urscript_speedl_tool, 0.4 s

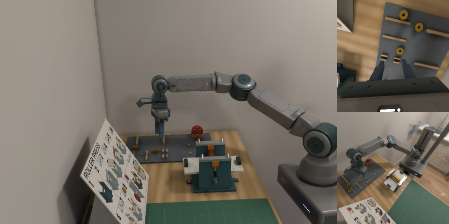R -67 639 1429, -6 100 -4, -32 2 95, 46. Base. Camera 753, -1 35 94, 100 4 0

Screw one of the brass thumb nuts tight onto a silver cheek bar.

speedl(in_tool([0.026, 0.052, 0.067, 0.01, -0.15, -0.06]), a=5)
rq_move(149)
set_base([0.000, 0.000, 0.000])
